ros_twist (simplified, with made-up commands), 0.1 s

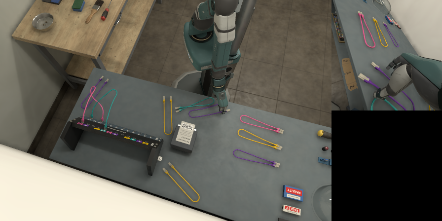R 44 392 876, 1 -6 -100, -1 100 -6, 51, tips 15 2 125, 15 92 126, 6 44 75. Base. Camera 400 842 2090, -4 -38 -93, -97 22 -5

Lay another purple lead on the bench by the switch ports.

twist: {linear: {x: -0.066, y: 0.001, z: -0.005}, angular: {x: 0.00, y: 0.01, z: 0.20}}
gripper: {position: 0.051}
thumb: {thumb_x: 0.000, thumb_y: 0.000, thumb_z: 0.000}
index: {index_x: 0.000, index_y: 0.000, index_z: 0.000}
middle: {middle_x: 0.000, middle_y: 0.000, middle_z: 0.000}
cmd_vel: {linear: {x: 0.000, y: 0.000}, angular: {z: 0.00}}
